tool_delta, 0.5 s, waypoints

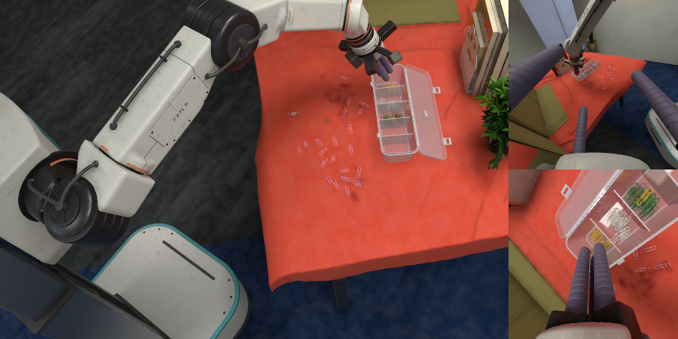R 149 1050 841, 39 92 -1, -2 0 -100, 10. L -324 766 1015, 74 15 -65, -66 -1 -75, 116. Camera 1117, -16 86 48, 98 18 0

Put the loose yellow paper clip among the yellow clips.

R501500539500500500510 L500500500500500500500
